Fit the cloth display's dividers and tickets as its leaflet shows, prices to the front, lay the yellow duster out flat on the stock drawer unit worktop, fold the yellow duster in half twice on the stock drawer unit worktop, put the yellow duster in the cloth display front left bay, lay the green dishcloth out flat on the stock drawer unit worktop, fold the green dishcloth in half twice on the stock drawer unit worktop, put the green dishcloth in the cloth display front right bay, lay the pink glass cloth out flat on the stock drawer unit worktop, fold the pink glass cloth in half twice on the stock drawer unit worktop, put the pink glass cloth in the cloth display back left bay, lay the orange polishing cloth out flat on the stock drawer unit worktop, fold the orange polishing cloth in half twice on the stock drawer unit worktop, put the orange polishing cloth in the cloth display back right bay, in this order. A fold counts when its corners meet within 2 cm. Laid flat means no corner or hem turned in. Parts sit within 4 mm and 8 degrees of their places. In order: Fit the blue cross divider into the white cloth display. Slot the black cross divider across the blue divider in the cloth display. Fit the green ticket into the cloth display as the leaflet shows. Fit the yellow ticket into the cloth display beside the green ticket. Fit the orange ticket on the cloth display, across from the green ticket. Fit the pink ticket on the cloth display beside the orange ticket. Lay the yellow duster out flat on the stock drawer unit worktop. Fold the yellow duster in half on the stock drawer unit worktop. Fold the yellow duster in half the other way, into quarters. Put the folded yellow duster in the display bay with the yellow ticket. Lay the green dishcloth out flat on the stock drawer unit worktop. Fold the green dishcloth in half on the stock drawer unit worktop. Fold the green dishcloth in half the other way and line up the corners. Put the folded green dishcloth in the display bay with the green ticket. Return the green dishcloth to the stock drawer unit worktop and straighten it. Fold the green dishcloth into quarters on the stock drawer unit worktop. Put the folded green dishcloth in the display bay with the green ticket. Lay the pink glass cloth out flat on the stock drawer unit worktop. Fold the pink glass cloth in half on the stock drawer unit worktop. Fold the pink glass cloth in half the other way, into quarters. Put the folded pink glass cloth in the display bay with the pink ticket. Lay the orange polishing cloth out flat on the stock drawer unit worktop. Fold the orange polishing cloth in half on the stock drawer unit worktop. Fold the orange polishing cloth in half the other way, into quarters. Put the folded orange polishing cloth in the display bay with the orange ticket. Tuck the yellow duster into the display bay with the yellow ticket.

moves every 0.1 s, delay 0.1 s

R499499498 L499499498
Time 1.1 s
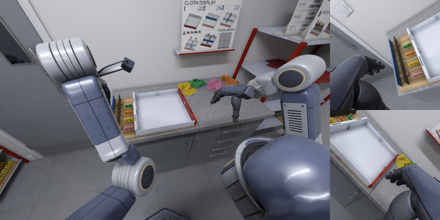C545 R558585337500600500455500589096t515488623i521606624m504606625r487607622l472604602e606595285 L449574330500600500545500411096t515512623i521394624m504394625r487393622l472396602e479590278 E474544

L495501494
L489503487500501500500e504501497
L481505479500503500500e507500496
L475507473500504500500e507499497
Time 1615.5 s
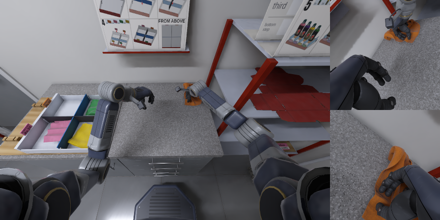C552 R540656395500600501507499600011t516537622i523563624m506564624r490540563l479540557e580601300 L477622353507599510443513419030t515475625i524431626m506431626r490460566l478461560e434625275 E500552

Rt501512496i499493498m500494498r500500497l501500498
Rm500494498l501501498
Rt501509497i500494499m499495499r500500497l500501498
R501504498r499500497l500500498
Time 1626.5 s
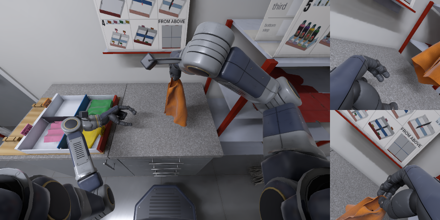C552 R509569341497597525486475596000t516545622i524557625m506556624r490543556l478542551e581565313 L459625334590542491486508401049t515485625i524421626m507421626r490460566l478461560e443634249 E500552

hold
hold
hold
hold
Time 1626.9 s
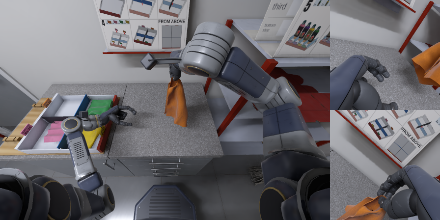C552 R509569341497597525486475596000t516545622i524557625m506556624r490543556l478542551e581565313 L459625334590542491486508401049t515485625i524421626m507421626r490460566l478461560e443634249 E500552

hold
hold
hold
hold
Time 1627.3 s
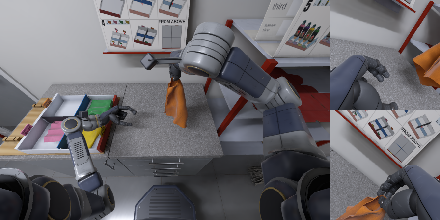C552 R509569341497597525486475596000t516545622i524557625m506556624r490543556l478542551e581565313 L459625334590542491486508401049t515485625i524421626m507421626r490460566l478461560e443634249 E500552

hold
hold
hold
hold
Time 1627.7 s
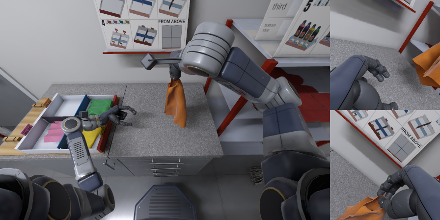C552 R509569341497597525486475596000t516545622i524557625m506556624r490543556l478542551e581565313 L459625334590542491486508401049t515485625i524421626m507421626r490460566l478461560e443634249 E500552

hold
hold
hold
hold
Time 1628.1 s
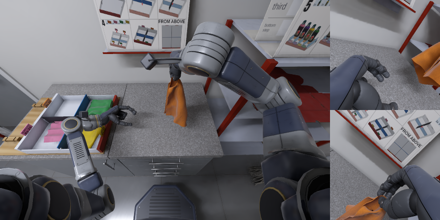C552 R509569341497597525486475596000t516545622i524557625m506556624r490543556l478542551e581565313 L459625334590542491486508401049t515485625i524421626m507421626r490460566l478461560e443634249 E500552

hold
hold
hold
hold
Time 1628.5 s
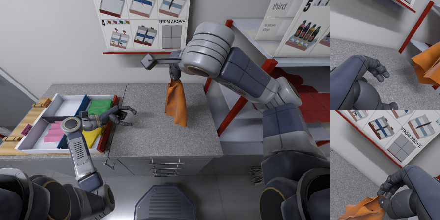C552 R509569341497597525486475596000t516545622i524557625m506556624r490543556l478542551e581565313 L459625334590542491486508401049t515485625i524421626m507421626r490460566l478461560e443634249 E500552

hold
hold
hold
hold
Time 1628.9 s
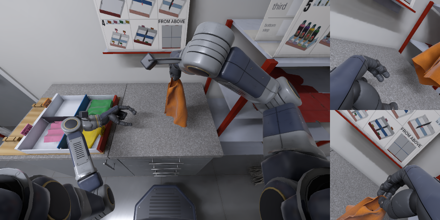C552 R509569341497597525486475596000t516545622i524557625m506556624r490543556l478542551e581565313 L459625334590542491486508401049t515485625i524421626m507421626r490460566l478461560e443634249 E500552

hold
hold
hold
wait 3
L505498500500499499500
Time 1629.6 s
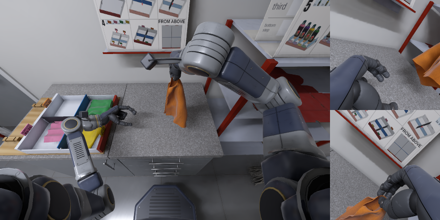C552 R509569341497597525486475596000t516545622i524557625m506556624r490543556l478542551e581565313 L459625334590542491486508401049t515485625i524421626m507421626r490460566l478461560e443634249 E500552

L509495500500498499500t500498500i500502500m500501500
L513493500499497499500
L516492500498496499500t500499500
L518491500498496498500t501495499i500503499m500503499r500500499l501500499
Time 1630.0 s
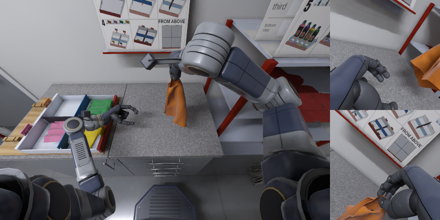C552 R509569341497597525486475596000t516545622i524557625m506556624r490543556l478542551e581565313 L462623334591541493489508401047t515484625i524422626m506422626r490460566l478461560e444634248 E500552

L518491501499496498500t500499500i500502500m500501500r500500499l501500500
L517492501499496499500t500495499i500504499m500503499l500500499
L517492501499496499500t500499500i500501500m500502500r500500501l500500501
L517492501499496498500t500495499i500503499m500503499r500500499l500500499
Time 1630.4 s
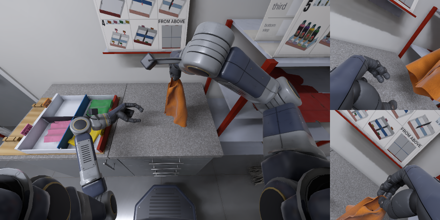C552 R509569341497597525486475596000t516545622i524557625m506556624r490543556l478542551e581565313 L470620335592539497495505400042t515481624i524425625m506423625r490460566l479461559e446634245 E500552

L518493501498496498500t500499500i500501500m500502500r500500501l501500500
L518495501498495499500t500496500i500502500r500500499
L518498501499495499500t500500501m500502501r500500501l500500501
L519499501499495499500t500498500m500501500r499500500
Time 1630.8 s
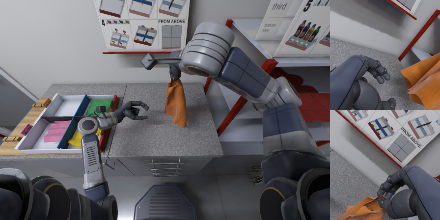C552 R509569341497597525486475596000t516545622i524557625m506556624r490543556l478542551e581565313 L478617337593537503503502400035t515477624i524428625m506427625r490460566l479461559e448634240 E500552

L519500502499495498500t500492499i499504500m500504499r500500498l500500498
L519500502499495498500t500498500i500501500m500501500r500499500l500500499
L517499502499494499500t500494499i500503500m500504500r500500499l500500499
L514499501500496499500t500501500i501500500m500500501r500500501l500500501
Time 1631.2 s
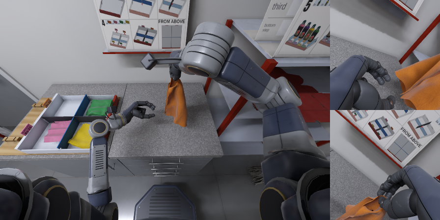C552 R509569341497597525486475596000t516545622i524557625m506556624r490543556l478542551e581565313 L487617338593535510510500401028t515473624i523430625m506429625r490460565l479461558e449634237 E500552

L510499500500497499500t500494499i500503499m500503499r500500499l501500500
L505499500t500504501i500499500m500500501r500500501l500500501
Lm500500501l500500501
Li500499501m500499500
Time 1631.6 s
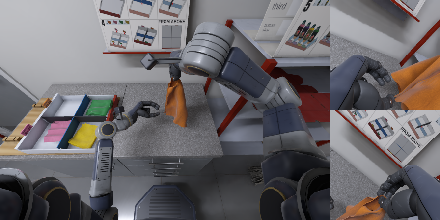C552 R509569341497597525486475596000t516545622i524557625m506556624r490543556l478542551e581565313 L490616339593534513514500401024t515471623i524432625m506431625r490460565l479461559e449634235 E500552

hold
hold
hold
L502500498m500501500
L504501498t500499500m500499500
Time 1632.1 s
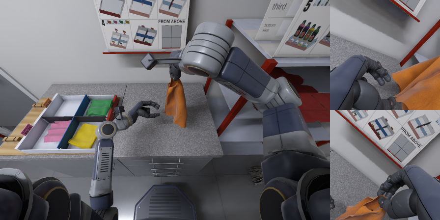C552 R509569341497597525486475596000t516545622i524557625m506556624r490543556l478542551e581565313 L490616339593534513514500401030t515475624i524431626m506431625r490460566l478461560e449634235 E500552

L507502498i500501500m500501500
L508502498m500499500
L509502498t500495499i500503499m500502500r500500499l501500499
L509502498t500499500i500502500m500502500r500501500l501500500
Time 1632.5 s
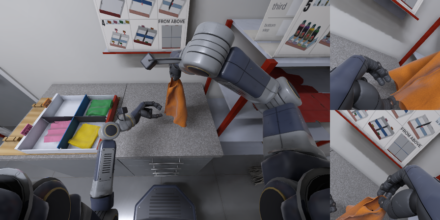C552 R509569341497597525486475596000t516545622i524557625m506556624r490543556l478542551e581565313 L494618339593534513514500401027t515474624i524432625m506431625r490460566l479461560e449634234 E500552

L508502498t500496499i500502500r500500499
L508502500t500501500m500502500r500500501
L507501502t500496500i500502500r500499500
L506500504t500502500i500499500m500499500
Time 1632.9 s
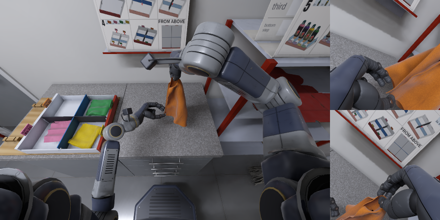C552 R509569341497597525486475596000t516545622i524557625m506556624r490543556l478542551e581565313 L497618339593534513514500401022t515471624i524435625m506433625r490460566l479461560e449634235 E500552

L503500506t500501500i500499500m500500501
L501499507
L500498508m500501500
L500499508
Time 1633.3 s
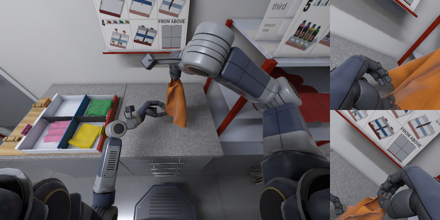C552 R509569341497597525486475596000t516545622i524557625m506556624r490543556l478542551e581565313 L498618343593534513514500401024t515472624i524434625m506433626r490459566l479461560e448634238 E500552

L500499508
L500499507
L500500506
L500499504
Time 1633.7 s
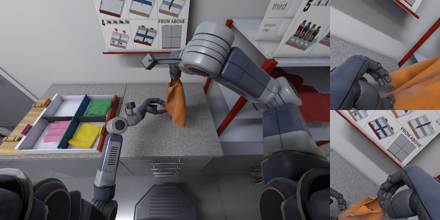C552 R509569341497597525486475596000t516545622i524557625m506556624r490543556l478542551e581565313 L498618346593534513514500401024t515472624i524434625m506434625r490459566l479461560e447634242 E500552

hold
hold
hold
hold
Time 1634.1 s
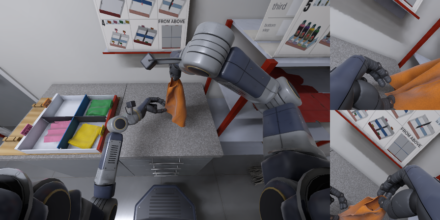C552 R509569341497597525486475596000t516545622i524557625m506556624r490543556l478542551e581565313 L498618347593534513514500401024t515472624i524434625m506434625r490459566l479461560e446634243 E500552

hold
hold
hold
hold
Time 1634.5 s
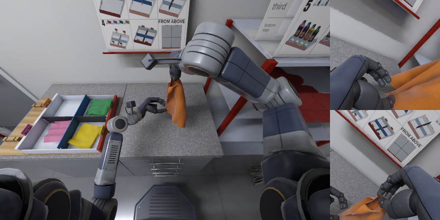C552 R509569341497597525486475596000t516545622i524557625m506556624r490543556l478542551e581565313 L498618347593534513514500401024t515472624i524434625m506434625r490459566l479461560e446634243 E500552

L501499498i500501500m500501500
L502498498t500496499i500503499m500503499r500500499l500500499
L503497497t500499500i500501500m500501500r500501500l500500499
L504497497t500493499i500503499m500503499r500500498l500500498
L504498496t500500501i500499500m500501500r500500501l500500501
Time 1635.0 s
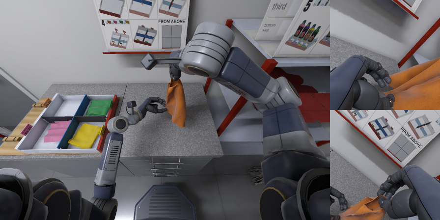C552 R509569341497597525486475596000t516545622i524557625m506556624r490543556l478542551e581565313 L499618346593534513514500401020t515470623i524435625m506436625r490460566l479461559e446634242 E500552

L504498496t500495499i499503499m500503499r500499499l500500499
L505497496t500501500i500499500m500500501r500500501l500500501
L505497496t500503501i500499501m500498501
L503498497
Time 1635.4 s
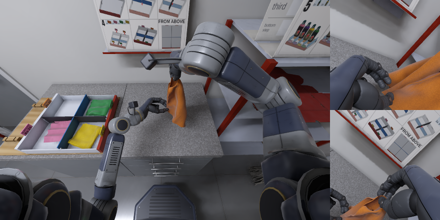C552 R509569341497597525486475596000t516545622i524557625m506556624r490543556l478542551e581565313 L502617345593534513514500401017t515468624i523436625m506437625r490460566l479461559e446634242 E500552

L502499498i500500501
hold
hold
hold
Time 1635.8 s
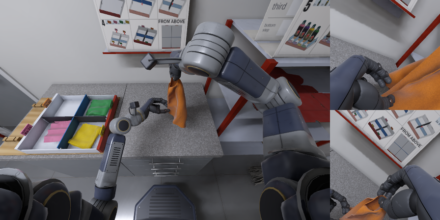C552 R509569341497597525486475596000t516545622i524557625m506556624r490543556l478542551e581565313 L502617345593534513514500401021t515471625i523436626m506435625r490460566l479461559e447634242 E500552

hold
hold
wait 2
L500500498t500497500i500503500m500503500
L500500497t500493498i500504499m500503499
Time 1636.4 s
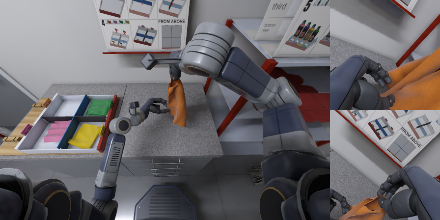C552 R509569341497597525486475596000t516545622i524557625m506556624r490543556l478542551e581565313 L502617345593534513514500401021t515471625i523436626m506435625r490460566l479461559e447634242 E500552

L500500496t500496500i500504500m500503500
L500499495t500497499i500502499m500502499
L500499496t501491497i499505498m500504498r500500498l500500498
L500500496t500497500i500504500m500504500r500500501l501500500
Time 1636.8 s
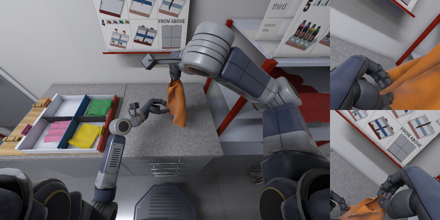C552 R509569341497597525486475596000t516545622i524557625m506556624r490543556l478542551e581565313 L502617343593534513514500401011t515466624i523440625m506439625r490460566l479461559e447634240 E500552

Li501502501r500500501l500500501
Li501501501m500502501
Lt500498499i500502499
Lt501487495i498507497m499506497r500500497l501500498
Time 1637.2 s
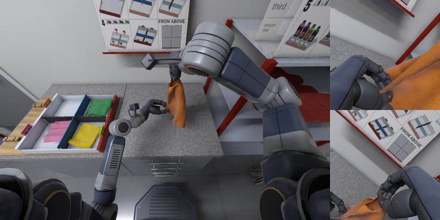C552 R509569341497597525486475596000t516545622i524557625m506556624r490543556l478542551e581565313 L502617343593534513514500401005t515463624i524444625m506443625r490460566l478461560e447634240 E500552

Lt502478491i498511496m499510495
Lt502480491i498510496m499510495r500500497l501500497
Lr500500497l501500497
Lr500500497
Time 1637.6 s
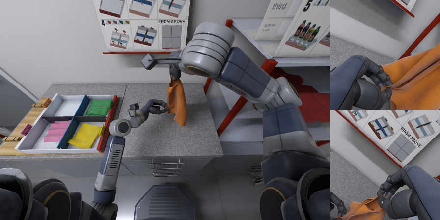C552 R509569341497597525486475596000t516545622i524557625m506556624r490543556l478542551e581565313 L502617343593534513514500401000t515458622i524446624m505447623r490460563l479461557e447634240 E500552

Lt502481492r500500497l500500498
Li498511496r500500497l500500498
Ll500500498
Lm500508497r500499497l500499498
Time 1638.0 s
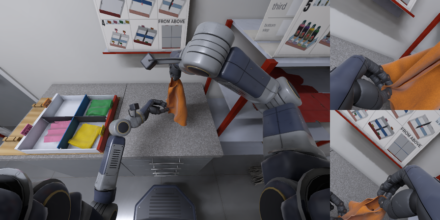C552 R509569341497597525486475596000t516545622i524557625m506556624r490543556l478542551e581565313 L502617343593534513514500401000t516457622i524446625m505447623r491460559l479461554e447634240 E500552

Lt502481491l500499498
Li497512495
Lt502480491m500508496r499499499l500499499
hold
Lr499499499l500499499
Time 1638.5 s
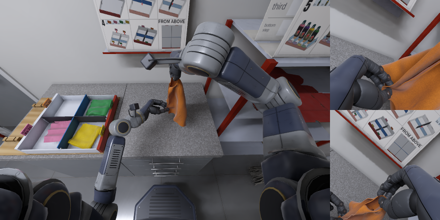C552 R509569341497597525486475596000t516545622i524557625m506556624r490543556l478542551e581565313 L502617343593534513514500401000t516458623i525446625m505448623r490458557l478459551e447634240 E500552

L499499500r500498499
L496499501
L493498503
L491498505
L490497505
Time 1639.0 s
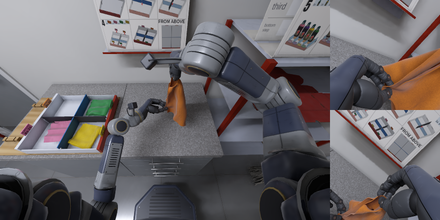C552 R509569341497597525486475596000t516545622i524557625m506556624r490543556l478542551e581565313 L500616345593534513514500401000t516458623i525446625m505448623r490457556l478459551e447634241 E500552

L489495504500501501500
L488494504500502503500
L488494503500502503500
L489494503500502503500
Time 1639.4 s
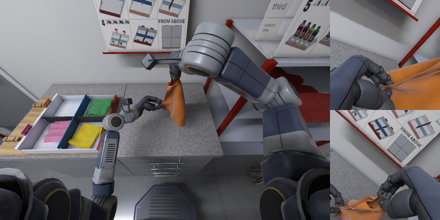C552 R509569341497597525486475596000t516545622i524557625m506556624r490543556l478542551e581565313 L495615346592537511512500401000t516458623i525446625m505448623r490457556l478459551e446634244 E500552

L489494503500502503500
L490494503500502502500
L492496502500502502500e494501512
L495497501
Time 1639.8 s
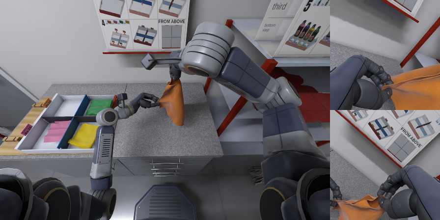C552 R509569341497597525486475596000t516545622i524557625m506556624r490543556l478542551e581565313 L491612348591540509509500400000t516458623i525446625m505448623r490457556l478459551e444634249 E500552

hold
L500499499
hold
hold
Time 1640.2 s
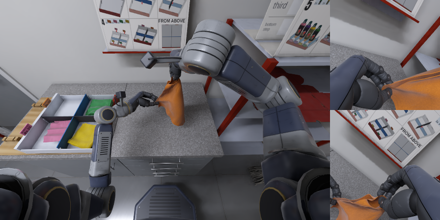C552 R509569341497597525486475596000t516545622i524557625m506556624r490543556l478542551e581565313 L490612348591541508508500400000t516458623i525446625m505448623r490457556l478459551e443633251 E500552

hold
hold
hold
hold
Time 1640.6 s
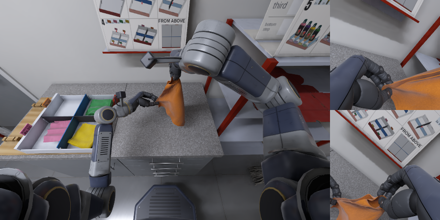C552 R509569341497597525486475596000t516545622i524557625m506556624r490543556l478542551e581565313 L490612348591541508509500400000t516458623i525446625m505448623r490457556l478459551e443633251 E500552

hold
hold
hold
hold
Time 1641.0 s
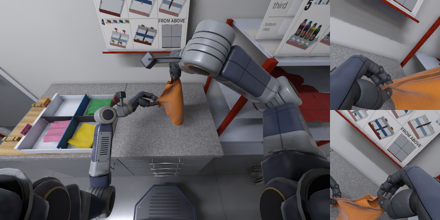C552 R509569341497597525486475596000t516545622i524557625m506556624r490543556l478542551e581565313 L490612348591541508509500400000t516458623i525446625m505448623r490457556l478459551e443633251 E500552

hold
hold
hold
hold
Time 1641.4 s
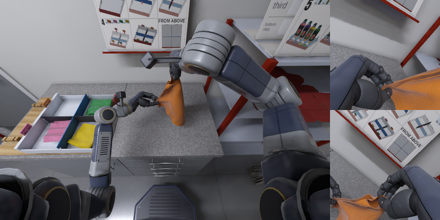C552 R509569341497597525486475596000t516545622i524557625m506556624r490543556l478542551e581565313 L490612348591541508509500400000t516458623i525446625m505448623r490457556l478459551e443633251 E500552

hold
hold
hold
hold
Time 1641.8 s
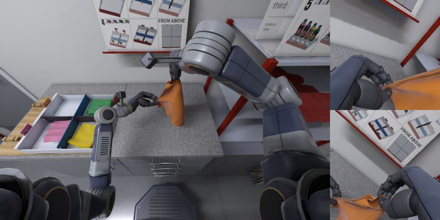C552 R509569341497597525486475596000t516545622i524557625m506556624r490543556l478542551e581565313 L490612348591541508509500400000t516458623i525446625m505448623r490457556l478459551e443633251 E500552

hold
hold
hold
hold
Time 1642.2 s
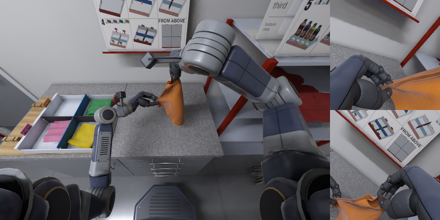C552 R509569341497597525486475596000t516545622i524557625m506556624r490543556l478542551e581565313 L490612348591541508509500400000t516458623i525446625m505448623r490457556l478459551e443633251 E500552

hold
L498497500500501502500
L495495501499503503500t501486494i497509497m500505497
L491492503500504505500t501490497i497507498m500503499
L490491504500505506500t500493498i498505499m500502500
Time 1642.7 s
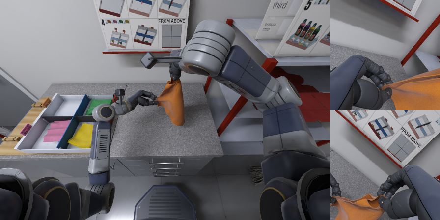C552 R509569341497597525486475596000t516545622i524557625m506556624r490543556l478542551e581565313 L488610349590544505506500400000t516458623i524446625m506448623r490457556l478459551e442633254 E500552

L490489503500505507500t500495499m500501500
L491489501501504508500t500496499i499505499
L492488500501503508500t500496499i499504499r500500501l500500501
L492487499501502508500t500497499m501500500r500501502
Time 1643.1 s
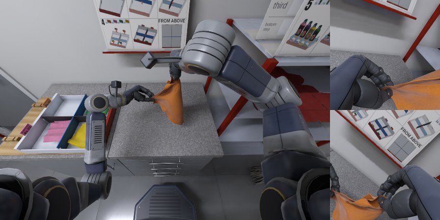C552 R509569341497597525486475596000t516545622i524557625m506556624r490543556l478542551e581565313 L484606350584555499499501400000t516459624i524446626m506448624r490457556l478459551e437630264 E500552

L492487499502502509500r500501502l501501502
L492486499502502509500t500497499r500501502l501501502
L493486499501503509500i499503499r500501502l501501502
L493487499501503508500t500498499r500501502l500500502
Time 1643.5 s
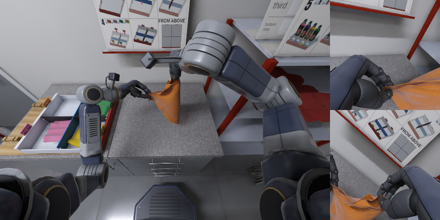C552 R509569341497597525486475596000t516545622i524557625m506556624r490543556l478542551e581565313 L480600350576565498495502400000t516459624i524446626m507447624r490458559l479460553e433626272 E500552

L494490499501502506500r500500502l500500502
L496493499501501505500r500500502
L499496499i500502499
hold
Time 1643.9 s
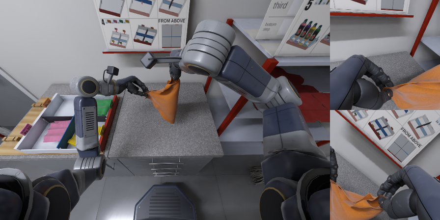C552 R509569341497597525486475596000t516545622i524557625m506556624r490543556l478542551e581565313 L477598350571571497493503400000t515460624i523447626m507448624r490459561l478460555e431624276 E500552

hold
Ll500501501
hold
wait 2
Lr500500501
